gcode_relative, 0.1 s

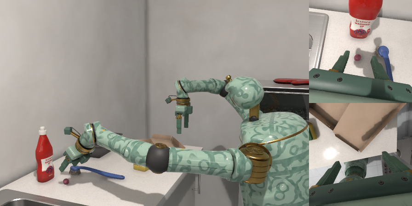R 487 -186 141, 0 0 -100, 0 -100 0, 110. L 807 306 79, 66 -12 -74, -18 -98 0, 57. Camera 34 1313 552, 37 -91 -18, -93 -37 -1

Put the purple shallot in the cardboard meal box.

T2 G91 G1 X1.3 Y-0.4 Z-5.9
